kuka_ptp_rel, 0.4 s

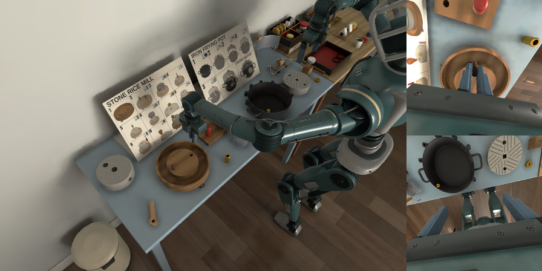R joints 113 17 -83 103 -65 98 -91, 352 -7 320, 0 0 -100, 0 -100 0, 110. L joints 101 69 -111 65 -82 82 -93, 473 556 123, -1 1 -100, -100 -3 1, 10. Torso joints 430. Base. Camera -40 1002 1032, 43 -42 -80, -69 -72 1

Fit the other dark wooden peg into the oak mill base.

R: PTP_REL {A1 0.02, A2 0.02, A3 0.02, A4 0.06, A5 0.01, A6 -0.01, A7 0.05}
L: PTP_REL {A1 -2.35, A2 3.21, A3 0.12, A4 -2.46, A5 0.30, A6 -2.06, A7 -5.10}
L: GRIP(0.3)
